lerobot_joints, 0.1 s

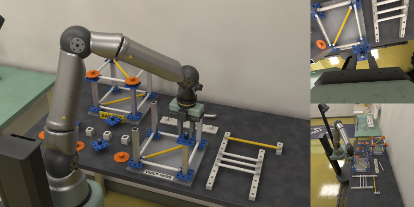R joints 5 16 -53 110 15 61 -58, 320 -337 224, 0 -1 -100, -10 -99 1, 31. Torso joints 531. Base. Camera -714 -633 1032, 78 31 -54, 36 -93 -2
{"j1.pos": 4.6, "j2.pos": 16.3, "j3.pos": -53.4, "j4.pos": 109.8, "j5.pos": 15.0, "j6.pos": 60.6, "j7.pos": -58.2, "grip.pos": 28, "t1.pos": 530.6, "forward.pos": 0.0, "left.pos": 0.0, "turn_left.pos": 0.0}

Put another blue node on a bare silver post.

{"j1.pos": 2.5, "j2.pos": 14.1, "j3.pos": -53.9, "j4.pos": 108.5, "j5.pos": 12.7, "j6.pos": 63.2, "j7.pos": -55.3, "grip.pos": 28, "t1.pos": 530.6, "forward.pos": 0.0, "left.pos": 0.1, "turn_left.pos": 0.0}
